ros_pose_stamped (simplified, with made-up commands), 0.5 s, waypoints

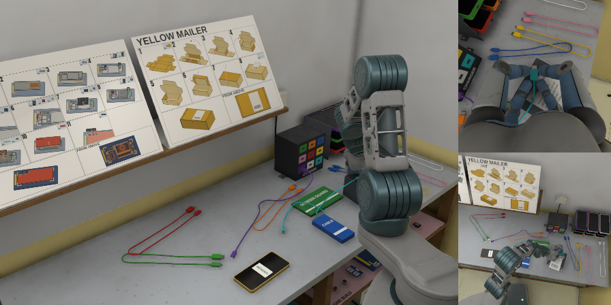R 354 -518 101, -1 -67 -74, -70 53 -47, 24, tips 0 -24 157, 23 0 157, 0 19 158, -21 0 158. Base. Camera 37 814 854, 48 -74 -47, -85 -53 -1
pose: {position: {x: 0.3537, y: -0.5181, z: 0.1012}, orientation: {x: 0.355, y: -0.863, z: 0.331, w: 0.139}}
gripper: {position: 0.0235}
thumb: {thumb_x: 0.0000, thumb_y: -0.0237, thumb_z: 0.1572}
index: {index_x: 0.0234, index_y: 0.0000, index_z: 0.1575}
middle: {middle_x: 0.0000, middle_y: 0.0188, middle_z: 0.1582}
ring: {ring_x: -0.0209, ring_y: 0.0000, ring_z: 0.1576}
base: {forward: 0.0000, left: 0.0000, turn_left: 0.000}

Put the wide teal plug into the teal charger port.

pose: {position: {x: 0.3564, y: -0.5201, z: 0.0990}, orientation: {x: 0.355, y: -0.863, z: 0.332, w: 0.140}}
gripper: {position: 0.0000}
thumb: {thumb_x: 0.0000, thumb_y: -0.0167, thumb_z: 0.1552}
index: {index_x: 0.0127, index_y: 0.0000, index_z: 0.1545}
middle: {middle_x: 0.0000, middle_y: 0.0093, middle_z: 0.1542}
ring: {ring_x: -0.0107, ring_y: 0.0000, ring_z: 0.1544}
base: {forward: 0.0001, left: 0.0000, turn_left: 0.000}
